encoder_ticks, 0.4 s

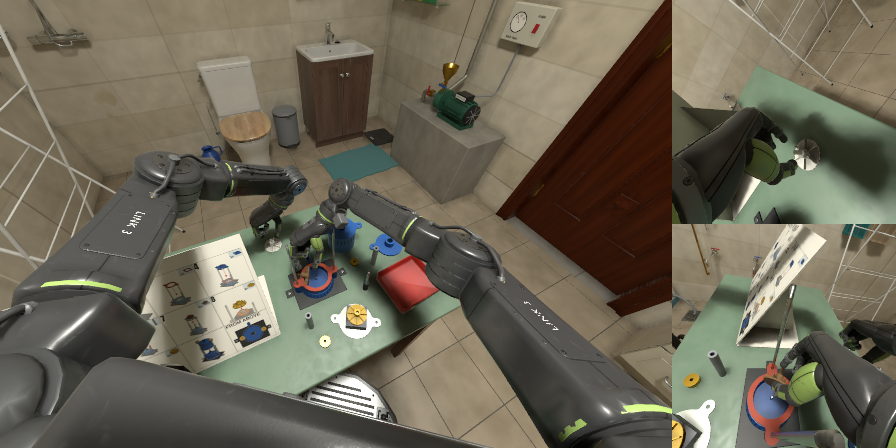R joints 66 -9 -81 44 108 -76 -51, 395 156 108, -40 -9 -91, -25 97 1, 13, tips 15 27 124, 15 67 126, 6 43 74, -10 40 66, -21 39 59. L joints 83 26 -121 60 87 -93 141, 504 320 63, -17 -6 -98, 30 -95 0, 18, tips 15 -24 124, 15 -70 126, 6 -44 74, -10 -40 66, -21 -39 59. Torso joints 457. Base. Head 11 50. Camera 100 18 662, 63 12 -77, 19 -98 0
2794,1940,1130,2551,3279,1178,1462,13,15,27,124,15,67,126,6,43,74,-10,40,66,-21,39,59,2997,2343,673,2732,3032,992,3647,18,15,-24,124,15,-70,126,6,-44,74,-10,-40,66,-21,-39,59,457,0,0,2048,2176,2617

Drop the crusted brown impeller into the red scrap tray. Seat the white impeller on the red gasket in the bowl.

2794,1939,1119,2544,3287,1187,1455,13,15,27,124,15,68,126,6,43,74,-10,40,65,-22,39,59,2989,2340,673,2724,3031,997,3646,18,15,-24,124,15,-70,126,6,-44,74,-10,-40,66,-21,-39,59,458,0,0,2048,2174,2617
